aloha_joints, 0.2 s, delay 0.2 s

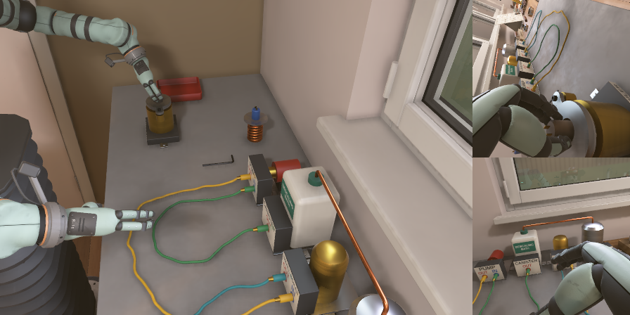R joints -14 39 1 138 50 -59 87, 383 -240 245, 36 70 -62, 89 -45 2, 81, tips 13 -10 103, 18 89 104, 3 90 105. L joints 14 62 -22 98 101 -55 -60, 458 340 136, 39 10 -91, -22 97 1, 19, tips 14 -23 104, 21 -54 105, 6 -55 106. Torso joints 310. Base. Camera 473 -740 751, 16 76 -63, 98 -20 1
[0.246, 1.088, -0.384, 1.709, 1.767, -0.966, -1.051, 0.23, 0.014, -0.023, 0.104, 0.021, -0.054, 0.105, 0.006, -0.055, 0.106, -0.236, 0.676, 0.016, 2.405, 0.870, -1.029, 1.525, 1.00, 0.013, -0.010, 0.103, 0.018, 0.089, 0.104, 0.003, 0.090, 0.105, 0.310, 0.000, 0.000, 0.000]

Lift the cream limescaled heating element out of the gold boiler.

[0.244, 1.098, -0.380, 1.721, 1.770, -0.967, -1.042, 0.05, 0.015, -0.045, 0.097, 0.019, -0.043, 0.102, 0.005, -0.044, 0.100, -0.238, 0.676, 0.017, 2.405, 0.870, -1.027, 1.523, 1.00, 0.013, -0.010, 0.103, 0.018, 0.089, 0.104, 0.003, 0.090, 0.105, 0.311, 0.000, 0.000, 0.000]
